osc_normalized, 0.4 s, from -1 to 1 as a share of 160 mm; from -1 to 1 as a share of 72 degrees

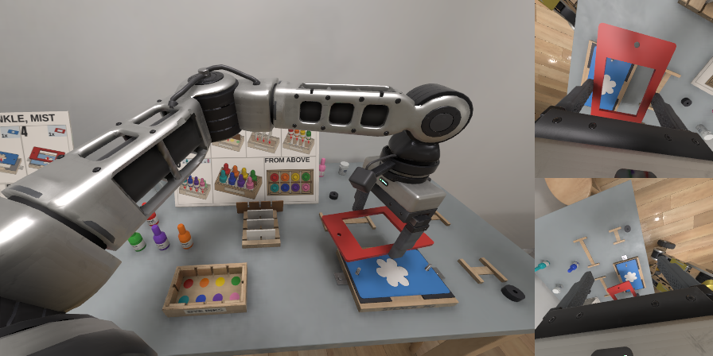R 493 -242 265, 0 0 -100, -89 -46 0, 110. L 426 -20 115, 0 0 -100, 76 64 0, 99. Base. Head 29 35. Camera 117 42 397, 72 39 -58, 48 -88 0

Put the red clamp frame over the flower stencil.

[0.003, 0.001, 0.000, 0.000, 0.000, 0.000, -1.00, -0.001, 0.002, -0.001, 0.000, 0.000, 0.000, -0.62, 0.000, 0.000, -0.100, 0.000, 0.000]
